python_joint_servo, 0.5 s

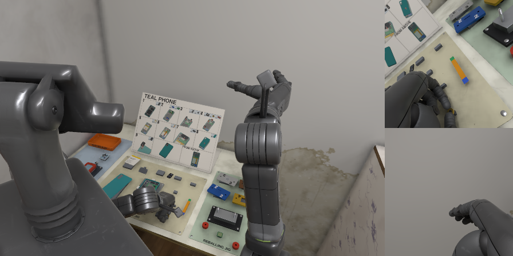R joints 61 -6 -19 124 15 -86 100, 458 31 591, 38 92 0, 92 -38 10, 96, tips 15 -12 123, 21 106 124, 4 106 125, -13 107 122, -28 104 102. L joints -6 23 -23 128 -13 -90 55, 343 222 9, 2 1 -100, -90 -44 -2, 0, tips 17 -36 106, 19 -57 108, 6 -44 67, -10 -41 60, -21 -40 54. Torso joints 359. Base. Camera -33 -291 814, 57 62 -54, 75 -66 5
right.servo_j([1.057, -0.100, -0.340, 2.158, 0.256, -1.497, 1.738])
right.gripper.move(0.096)
right.move_thumb(0.015, -0.012, 0.123)
right.move_index(0.021, 0.106, 0.124)
right.move_middle(0.004, 0.106, 0.125)
right.move_ring(-0.013, 0.107, 0.122)
right.move_little(-0.028, 0.104, 0.102)
left.servo_j([-0.107, 0.405, -0.409, 2.227, -0.230, -1.562, 0.957])
left.gripper.move(0.000)
left.move_thumb(0.017, -0.036, 0.106)
left.move_index(0.019, -0.057, 0.108)
left.move_middle(0.006, -0.044, 0.067)
left.move_ring(-0.010, -0.041, 0.060)
left.move_little(-0.021, -0.040, 0.054)
torso.move(0.359)
base.move(0.000, 0.000, 0.000)

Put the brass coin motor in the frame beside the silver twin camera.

left.servo_j([-0.182, 0.563, -0.216, 2.276, -0.079, -1.476, 0.940])
left.move_thumb(0.018, -0.038, 0.105)
left.move_index(0.019, -0.055, 0.107)
left.move_middle(0.006, -0.044, 0.068)
left.move_ring(-0.010, -0.041, 0.059)
